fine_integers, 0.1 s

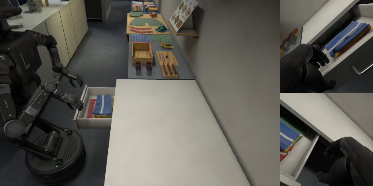R 343 -127 887, 18 0 -98, 98 2 18, 42, tips 15 18 124, 21 75 125, 4 76 125, -12 76 122, -27 78 109. L 257 230 818, 25 -4 -97, -96 14 -26, 42, tips 15 -18 124, 21 -75 125, 4 -75 125, -12 -75 121, -28 -78 110. Base. Camera 707 -1052 1731, 6 79 -61, 100 -4 4
34294,-12712,88737,21036,21523,1860,4217,1486,1810,12429,2089,7503,12544,405,7551,12498,-1247,7588,12193,-2744,7786,10910,25666,22972,81846,-19307,22423,-2959,4186,1529,-1835,12437,2087,-7505,12514,431,-7538,12525,-1233,-7532,12130,-2781,-7786,10956,0,0,0

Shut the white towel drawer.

34299,-12702,88746,21035,21522,1880,4204,1501,1766,12427,2092,7485,12542,408,7556,12494,-1244,7594,12189,-2735,7792,10906,25176,22958,80800,-19292,22422,-2966,4149,1520,-1865,12433,2097,-7574,12489,397,-7609,12575,-1230,-7537,12127,-2788,-7801,10955,-5,-2,0
